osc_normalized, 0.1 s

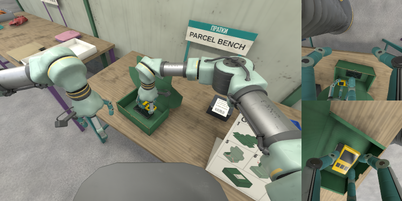R 537 13 125, 0 0 -100, -76 65 0, 44, tips 0 -40 150, 21 13 148, -22 12 147. L 369 188 239, -5 -9 -99, 0 100 -9, 100, tips 0 58 147, 50 -29 147, -50 -28 147. Base. Head 0 48. Camera 106 2 662, 67 0 -75, 0 -100 0

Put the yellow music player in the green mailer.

[0.040, 0.036, -0.106, -0.004, 0.005, -0.006, 0.59, 0.000, 0.000, 0.000, 0.000, 0.000, 0.000, 0.000, 0.000, 0.000, 0.000, 0.000, 0.000, 0.000, 0.000, 0.000, -0.40, 0.000, 0.000, 0.000, 0.000, 0.000, 0.000, 0.000, 0.000, 0.000, 0.000, 0.000, 0.000, 0.000, 0.000]
